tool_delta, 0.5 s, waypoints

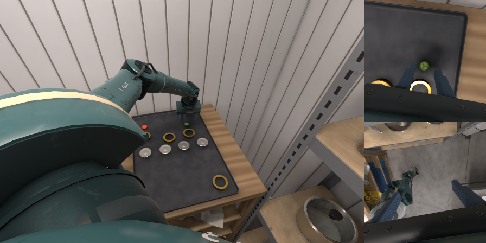R 339 197 -357, 0 100 0, 35 0 -94, 110. L 24 580 667, -4 96 26, 99 1 11, 41. Base. Head 50 42. Camera 634, 0 67 74, 100 0 0

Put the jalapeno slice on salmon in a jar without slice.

R500500500 L496500521 B500500500 E499500
